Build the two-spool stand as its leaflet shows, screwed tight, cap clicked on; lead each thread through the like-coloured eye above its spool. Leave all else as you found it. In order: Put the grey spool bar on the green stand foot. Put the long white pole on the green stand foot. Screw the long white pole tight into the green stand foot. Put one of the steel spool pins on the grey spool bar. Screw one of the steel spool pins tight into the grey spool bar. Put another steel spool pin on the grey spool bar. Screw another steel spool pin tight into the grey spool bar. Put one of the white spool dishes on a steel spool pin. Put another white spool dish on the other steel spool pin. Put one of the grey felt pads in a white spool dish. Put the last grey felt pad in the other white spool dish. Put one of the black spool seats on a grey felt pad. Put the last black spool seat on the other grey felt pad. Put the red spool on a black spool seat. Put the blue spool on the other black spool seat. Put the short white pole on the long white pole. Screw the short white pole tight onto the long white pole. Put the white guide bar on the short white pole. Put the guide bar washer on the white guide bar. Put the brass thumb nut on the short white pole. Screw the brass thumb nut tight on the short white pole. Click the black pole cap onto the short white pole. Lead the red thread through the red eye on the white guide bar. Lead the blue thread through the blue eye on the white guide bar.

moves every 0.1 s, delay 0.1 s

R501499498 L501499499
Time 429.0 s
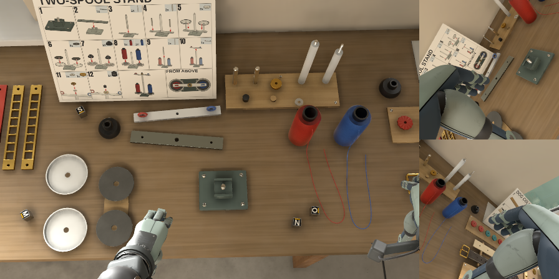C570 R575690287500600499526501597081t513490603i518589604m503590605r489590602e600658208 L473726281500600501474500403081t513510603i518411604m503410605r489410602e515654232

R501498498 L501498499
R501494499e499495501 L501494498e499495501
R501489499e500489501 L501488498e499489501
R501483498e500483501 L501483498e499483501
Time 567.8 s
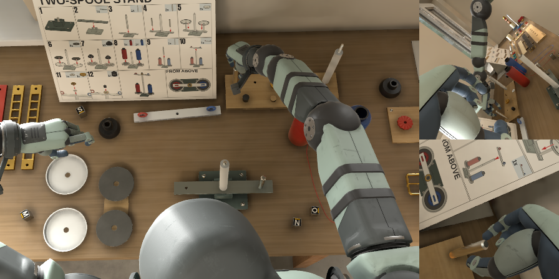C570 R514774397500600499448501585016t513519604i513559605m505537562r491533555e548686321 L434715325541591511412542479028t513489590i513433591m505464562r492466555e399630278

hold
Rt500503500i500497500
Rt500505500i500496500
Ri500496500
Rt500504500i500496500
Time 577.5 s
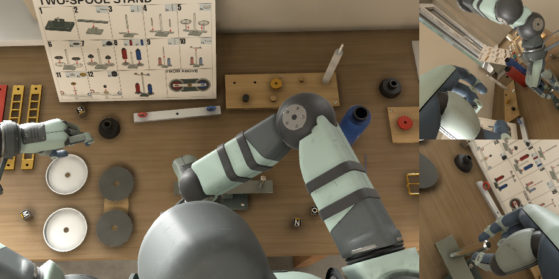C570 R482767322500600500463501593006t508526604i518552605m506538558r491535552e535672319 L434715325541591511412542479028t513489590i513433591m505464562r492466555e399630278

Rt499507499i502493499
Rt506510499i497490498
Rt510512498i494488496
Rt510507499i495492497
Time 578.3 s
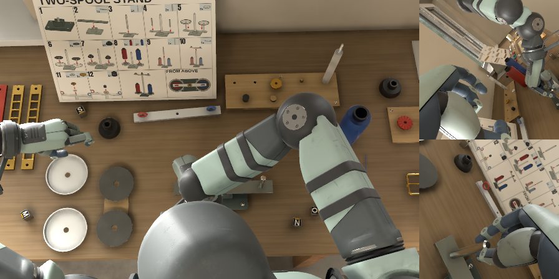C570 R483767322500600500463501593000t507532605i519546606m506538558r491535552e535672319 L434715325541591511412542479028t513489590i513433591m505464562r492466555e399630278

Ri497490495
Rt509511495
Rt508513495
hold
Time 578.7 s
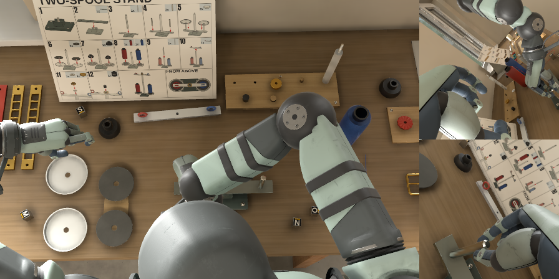C570 R483767322501600500463501593000t510530604i515548605m506538558r491535552e535672319 L434715325541591511412542479028t513489590i513433591m505464562r492466555e399630278

Rt503500500i499501500
Rt502497500i498504500
Rt502495500i498505500
Rt500497500i501503500
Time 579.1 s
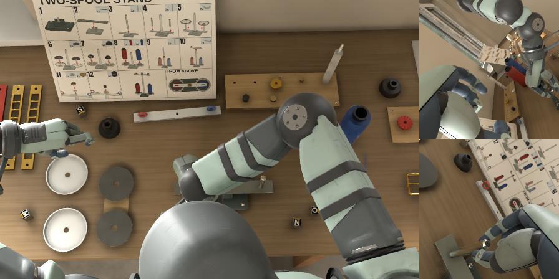C570 R483767322500600500463501593004t512528604i513551605m506538558r491535552e535672319 L434715325541591511412542479028t513489590i513433591m505464562r492466555e399630278

Rt495499500i506501500
Rt491503500i509497500
Rt491505500i509495500
Rt495507499i504494499
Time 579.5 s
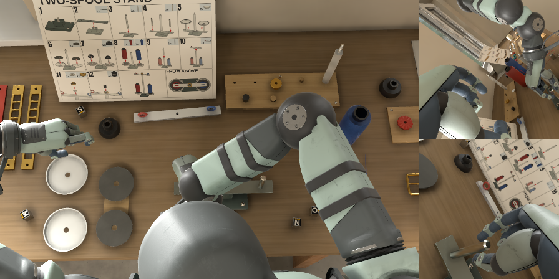C570 R483767322500600500463501593005t506527605i520551605m506538558r491535552e535672319 L434715325541591511412542479028t513489590i513433591m505464562r492466555e399630278

Rt503509499i499492498
Rt509511498i495488497
Rt510511498i495488497
Rt510506499i496492497
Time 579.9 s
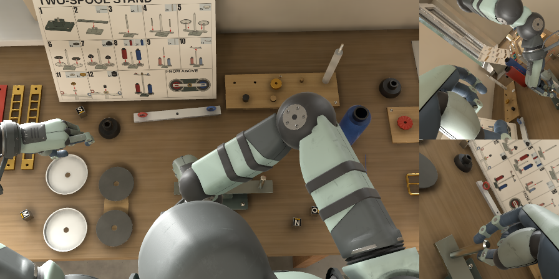C570 R483767322500600500463501593000t505534604i521545605m506538558r491535552e535672319 L434715325541591511412542479028t513489590i513433591m505464562r492466555e399630278

Rt510507498
Ri496492496
Rt510509497
Rt510510496
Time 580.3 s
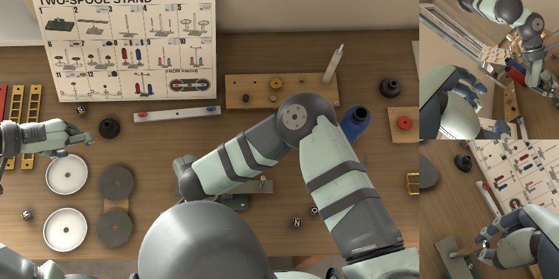C570 R483767322500600500463500593000t507532604i519546605m506538558r491535552e535672319 L434715325541591511412542479028t513489590i513433591m505464562r492466555e399630278

Ri498490495
Rt509512495i498489495
hold
hold
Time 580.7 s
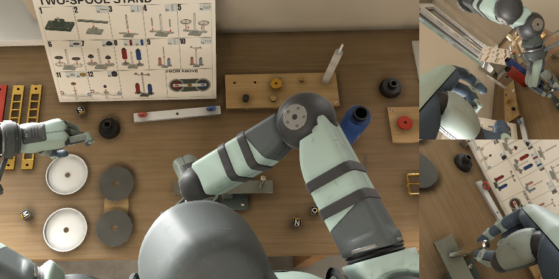C570 R483767322500600500463501593000t510530604i515548605m506538558r491535552e535672319 L434715325541591511412542479028t513489590i513433591m505464562r492466555e399630278

Rt503498500i499503500
Rt502496500i499505500
Rt500496500i500505500
Rt496498500i503502500
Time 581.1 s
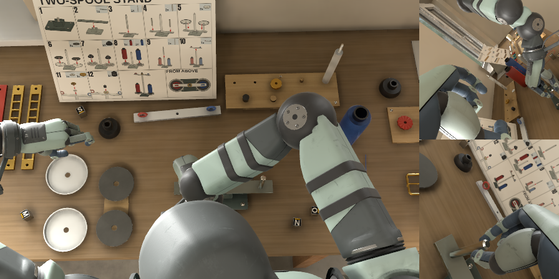C570 R483767322500600500463501593005t513527604i513551605m506538558r491535552e535672319 L434715325541591511412542479028t513489590i513433591m505464562r492466555e399630278

Rt492502500i508499500
Rt490505500i509496500
Rt493506500i506495500
Rt500508499i501493499
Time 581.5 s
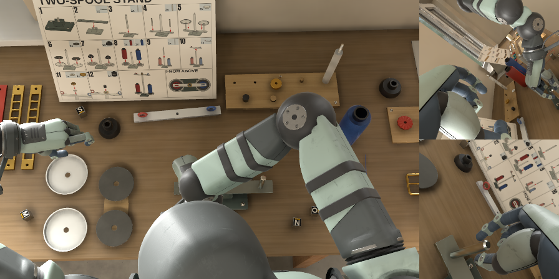C570 R483767322500600500463501593003t504528604i522550605m506538558r491535552e535672319 L434715325541591511412542479028t513489590i513433591m505464562r492466555e399630278

Rt507510498i496489497
Rt511512498i495488496
Rt511506499i496492497
Rt510506499
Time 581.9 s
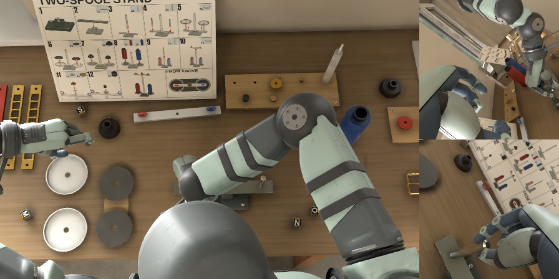C570 R483767322500600500463501593000t505534604i521545605m506538558r491535552e535672319 L434715325541591511412542479028t513489590i513433591m505464562r492466555e399630278

Rt510507498i497492497
Rt510509497i497491496
Ri497490496
Rt510511496i497490495
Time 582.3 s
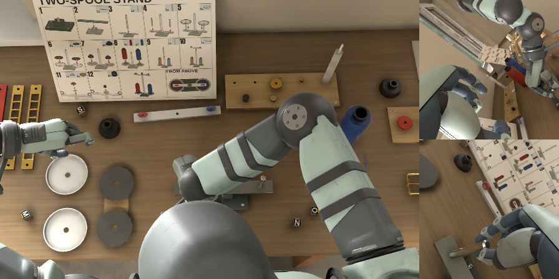C570 R483767322500600500463501593000t507532604i519547606m506538558r491535552e535672319 L434715325541591511412542479028t513489590i513433591m505464562r492466555e399630278

Ri497489495
Rt509512495
hold
Rt503499499i500502500
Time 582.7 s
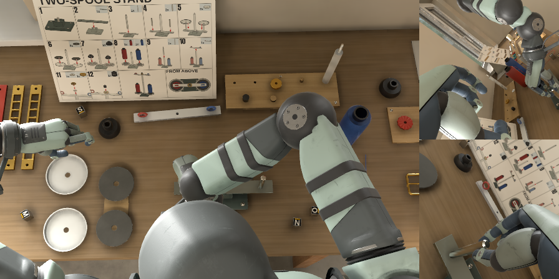C570 R483767322500600500463501593001t511530605i513548605m506538558r491535552e535672319 L434715325541591511412542479028t513489590i513433591m505464562r492466555e399630278

Rt502496500i500505500
Rt501496500
Rt498498500i502503500
Rt493500500i506500500
